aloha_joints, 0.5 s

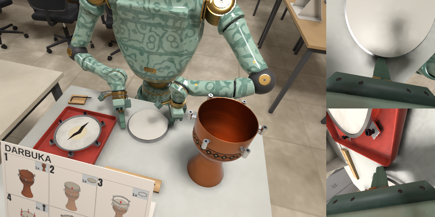R joints 18 31 -63 118 15 -74 -17, 381 -56 16, 58 30 -75, -72 -23 -65, 0. L joints 57 45 -96 125 69 -89 44, 296 147 13, 3 -9 -100, -93 -37 1, 0. Torso joints 297. Base. Camera 896 220 732, -68 -13 -72, -25 97 5
[0.992, 0.790, -1.682, 2.185, 1.203, -1.546, 0.772, 0.00, 0.317, 0.535, -1.094, 2.057, 0.261, -1.293, -0.296, 0.00, 0.297, 0.000, 0.000, 0.000]

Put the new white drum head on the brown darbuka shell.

[0.997, 0.767, -1.680, 2.174, 1.213, -1.557, 0.783, 0.00, 0.314, 0.507, -1.103, 2.038, 0.260, -1.304, -0.294, 0.00, 0.297, 0.000, 0.000, 0.001]
